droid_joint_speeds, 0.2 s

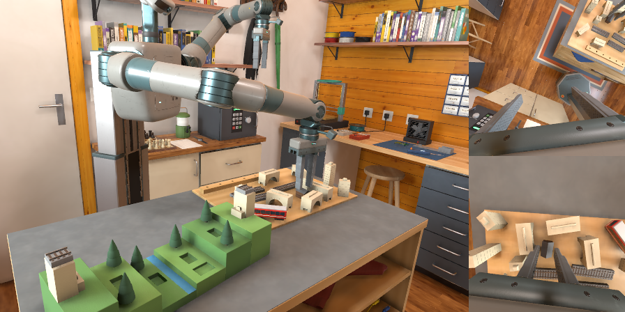R joints 87 17 -101 70 -89 78 -90, 710 -81 58, 0 0 -100, -60 -80 0, 37. L joints -5 124 30 119 -49 92 -140, 388 401 435, 0 0 -100, 0 -100 0, 128. Torso joints 778. Base. Camera 835 -1153 470, -32 90 -29, 94 35 4

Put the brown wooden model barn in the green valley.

[-0.04, -0.02, -0.01, -0.04, -0.02, -0.03, -0.02, 0.71, 0.00, 0.00, 0.00, 0.00, 0.00, 0.00, 0.00, 0.00, 0.000, 0.000, 0.000, 0.00]
